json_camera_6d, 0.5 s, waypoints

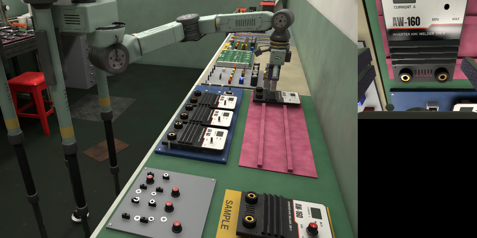R 365 -130 1152, 0 89 45, -27 43 -86, 120. Base. Camera 1264, 0 -89 -45
{"arm": {"position": [0.365, -0.130, 1.152], "rotation": [0.962, 0.125, -0.243, -0.273, 0.433, -0.859], "gripper": 0.120}, "base": [0.000, 0.000, 0.000]}

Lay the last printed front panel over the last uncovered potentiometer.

{"arm": {"position": [0.361, -0.110, 1.153], "rotation": [0.967, 0.113, -0.229, -0.256, 0.438, -0.862], "gripper": 0.120}, "base": [0.000, 0.000, 0.000]}
